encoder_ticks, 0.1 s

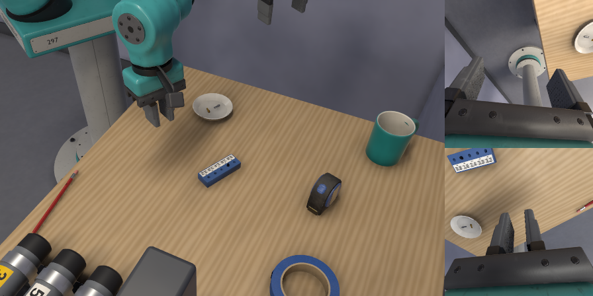R joints -13 52 73 -25 56 24, 769 -145 948, 9 0 -100, 4 -100 0, 20. L joints -8 35 95 -24 55 23, 653 250 993, 0 0 -100, 0 -100 0, 94. Camera 1321 -416 1487, -55 42 -72, 58 81 3
1900,2641,2884,1765,2691,2324,20,1959,2446,3130,1770,2677,2307,94

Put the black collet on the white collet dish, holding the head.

1879,2709,2794,1762,2693,2326,20,1960,2446,3130,1771,2678,2306,94
